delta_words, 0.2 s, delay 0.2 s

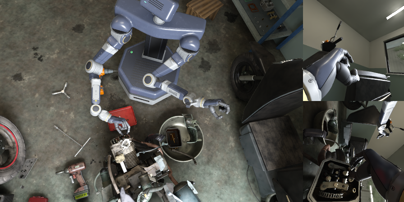R -31 1284 282, 39 43 -81, 92 -21 34, 16, tips 15 31 124, 24 62 126, 7 63 126, -10 41 66, -21 39 60. L 511 964 315, 57 -4 -82, -40 86 -32, 12, tips 18 -28 106, 17 -66 108, 6 -43 74, -10 -40 66, -22 -39 60. Base. Camera 1641, 10 92 37, 99 -11 0

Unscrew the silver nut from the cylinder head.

R right 1 down 1 tipaway 20 cw 22 tipright 41 open 1t500499500i500500500m500500500l500500500 L right 0 open 1t500500500i500500500m500499499r500500500l500500500 B500500500
